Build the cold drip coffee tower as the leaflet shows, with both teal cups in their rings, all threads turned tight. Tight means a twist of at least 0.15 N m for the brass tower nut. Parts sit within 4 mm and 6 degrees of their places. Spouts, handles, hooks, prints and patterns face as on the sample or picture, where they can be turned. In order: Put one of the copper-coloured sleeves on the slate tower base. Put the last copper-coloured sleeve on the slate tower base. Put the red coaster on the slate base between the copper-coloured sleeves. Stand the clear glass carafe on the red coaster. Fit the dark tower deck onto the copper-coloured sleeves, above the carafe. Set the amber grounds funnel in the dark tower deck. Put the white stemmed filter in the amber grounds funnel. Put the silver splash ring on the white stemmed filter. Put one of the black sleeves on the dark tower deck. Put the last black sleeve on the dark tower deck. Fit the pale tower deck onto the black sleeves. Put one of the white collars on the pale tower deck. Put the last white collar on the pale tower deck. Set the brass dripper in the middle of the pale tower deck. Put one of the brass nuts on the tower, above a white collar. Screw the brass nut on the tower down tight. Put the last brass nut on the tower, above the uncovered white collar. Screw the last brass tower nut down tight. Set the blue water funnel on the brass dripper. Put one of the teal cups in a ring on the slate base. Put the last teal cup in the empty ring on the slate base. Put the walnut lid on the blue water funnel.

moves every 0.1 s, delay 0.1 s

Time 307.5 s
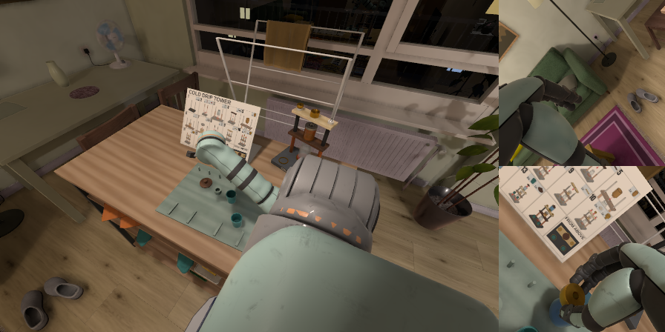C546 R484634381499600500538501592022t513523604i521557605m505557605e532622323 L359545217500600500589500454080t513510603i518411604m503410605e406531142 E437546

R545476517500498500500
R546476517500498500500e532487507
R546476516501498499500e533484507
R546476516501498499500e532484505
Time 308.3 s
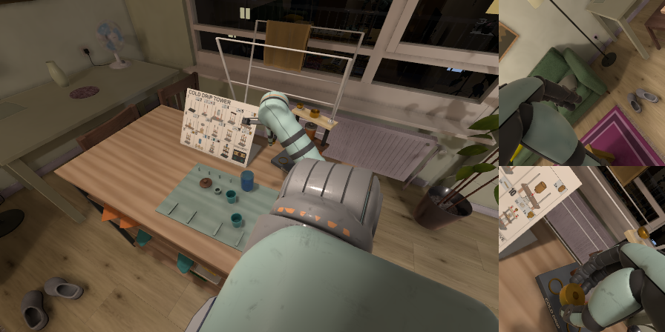C546 R524615396499600500532501595022t513523604i521557605m505557605e558610327 L359545217500600500589500454080t513510603i518411604m503410605e405531142 E437546

R547479516501498499500
R546480517501498499500
R546481517500497500500
R547482517500497500500t502509498i499494499
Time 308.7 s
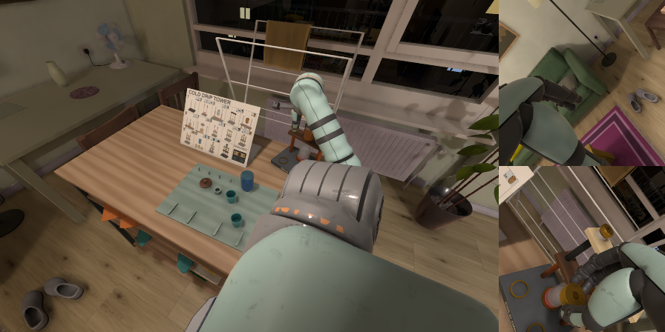C546 R544606404499600500528501596022t513523604i521557605m505557605e568603327 L359545217500600500589500454080t513510603i518411604m503410605e405531142 E437546

R548483517501498499500
R548487517501498499500
R546491516501498499500
R537499512
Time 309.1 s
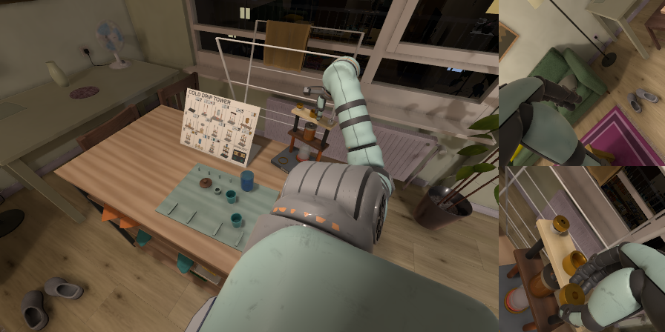C546 R565600412499600499524501597022t514523604i520557605m505557605e573595329 L359545217500600500589500454080t513510603i518411604m503410605e405531142 E437546

R526506508500499499500
R514507505
R505505502
Rt499509498
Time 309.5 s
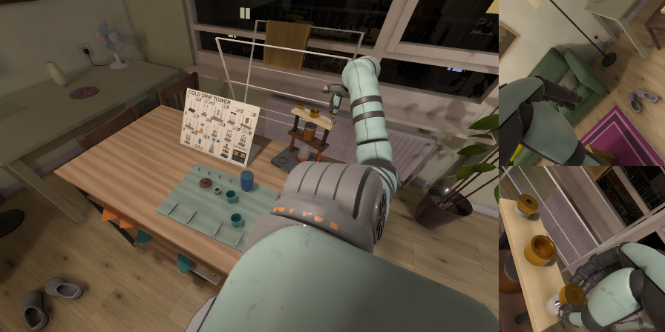C546 R578601416499600499522501598022t514523604i520557605m505557605e575593330 L359545217500600500589500454080t513510603i518411604m503410605e405531142 E437546

R499500499
hold
hold
hold
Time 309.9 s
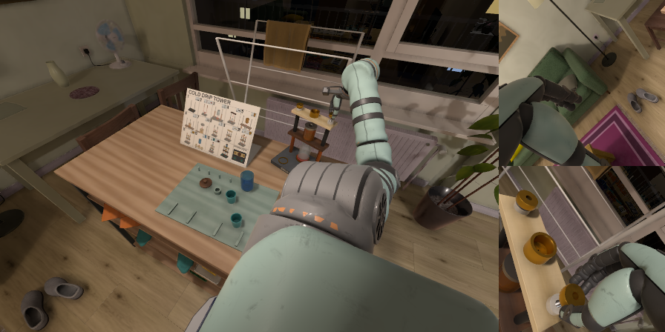C546 R578602416500600500522500597022t512523604i520557605m505557605e575593329 L359545217500600500589500454080t513510603i518411604m503410605e405531142 E437546

hold
R499498498
hold
R499498498
hold
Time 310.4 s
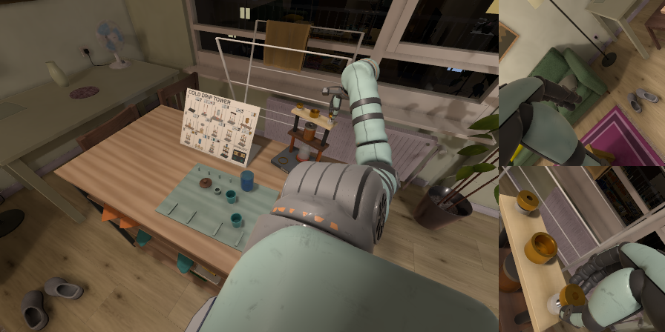C546 R578602416500600500522500597022t512523604i520557605m505557605e575593329 L359545217500600500589500454080t513510603i518411604m503410605e405531142 E437546

hold
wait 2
R500500499
R500502499
R499503499t502509498
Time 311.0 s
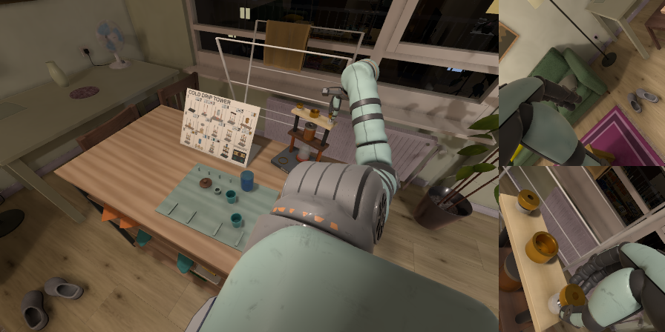C546 R578603416500600500522500597022t512523604i520557605m505557605e575594329 L359545217500600500589500454080t513510603i518411604m503410605e405531142 E437546

R499503499
R500503499
R500502499
hold
